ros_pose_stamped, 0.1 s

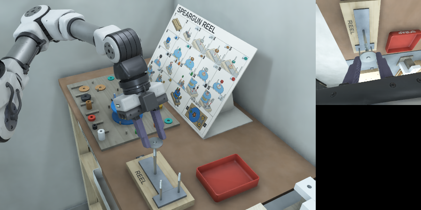R 535 -192 1004, 3 -44 -90, 100 -3 5, 34. Base. Camera 191 -638 1503, 51 64 -58, 78 -62 0
pose: {position: {x: 0.5354, y: -0.1919, z: 1.0045}, orientation: {x: 0.703, y: 0.675, z: -0.145, w: 0.173}}
gripper: {position: 0.0343}
base: {forward: 0.0000, left: 0.0000, turn_left: 0.000}

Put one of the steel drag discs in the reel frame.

pose: {position: {x: 0.5354, y: -0.1919, z: 0.9785}, orientation: {x: 0.703, y: 0.675, z: -0.145, w: 0.173}}
gripper: {position: 0.0000}
